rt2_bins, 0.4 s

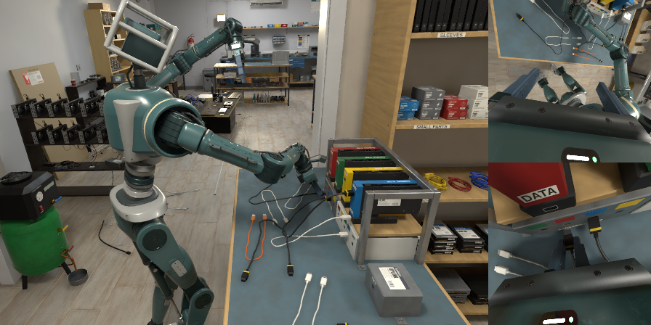R 619 -295 873, 42 -28 -86, -58 -82 -1, 17. L 453 10 1330, -9 -43 -90, -59 -71 40, 110. Base. Camera -287 -1109 1514, 51 77 -39, 83 -56 -3

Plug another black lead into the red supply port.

0 132 123 130 128 128 128 255 128 128 128 128 128 128 0 128 128 128
